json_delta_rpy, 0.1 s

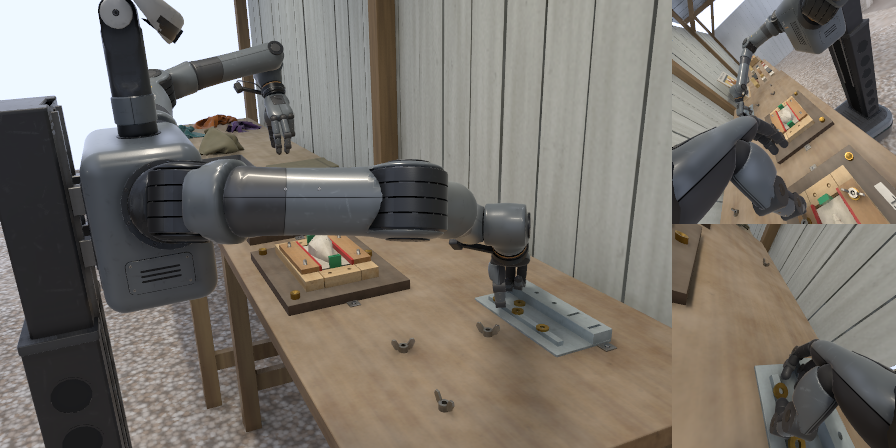R 667 -119 13, 0 0 -100, 68 73 0, 14, tips 17 25 108, 26 67 109, 6 44 75, -13 40 66. L 416 539 242, 1 0 -100, 0 100 0, 71, tips 16 -3 123, 27 -90 125, 6 -90 125, -13 -40 66. Base. Camera 23 -981 542, 32 89 -32, 93 -36 -6

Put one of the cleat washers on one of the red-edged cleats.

{"right": {"position": {"x": -0.1, "y": -0.1, "z": -0.5}, "grip": 0.14, "thumb": {"thumb_x": 0.2, "thumb_y": 1.4, "thumb_z": -0.5}}}
